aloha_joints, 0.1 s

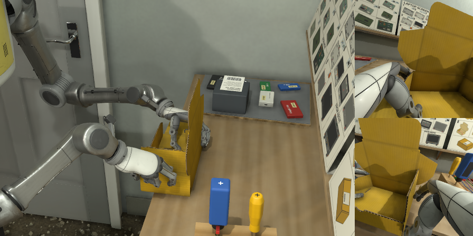R joints 17 25 -45 117 6 -70 73, 557 -25 66, 7 42 -91, 100 -8 4, 79, tips 11 4 134, 22 100 135, 7 98 135, -10 44 71. L joints 4 16 -11 104 44 -37 23, 622 194 27, 28 -74 -61, -95 -13 -28, 63, tips 13 -14 130, 25 -94 135, 7 -94 135, -11 -43 71. Torso joints 823. Base. Camera 809 -995 880, -16 83 -53, 98 18 -1
[0.061, 0.287, -0.192, 1.810, 0.767, -0.645, 0.394, 0.61, 0.013, -0.014, 0.130, 0.025, -0.094, 0.135, 0.007, -0.094, 0.135, -0.011, -0.043, 0.071, 0.301, 0.437, -0.788, 2.045, 0.104, -1.213, 1.273, 0.76, 0.011, 0.004, 0.134, 0.022, 0.100, 0.135, 0.007, 0.098, 0.135, -0.010, 0.044, 0.071, 0.823, 0.000, 0.000, 0.000]

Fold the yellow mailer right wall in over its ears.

[0.054, 0.284, -0.210, 1.785, 0.785, -0.602, 0.348, 0.73, 0.010, 0.003, 0.131, 0.025, -0.085, 0.136, 0.007, -0.094, 0.135, -0.011, -0.043, 0.071, 0.322, 0.456, -0.787, 2.029, 0.165, -1.175, 1.235, 0.62, 0.012, 0.013, 0.134, 0.026, 0.091, 0.135, 0.007, 0.089, 0.135, -0.010, 0.044, 0.071, 0.822, 0.000, 0.000, 0.000]
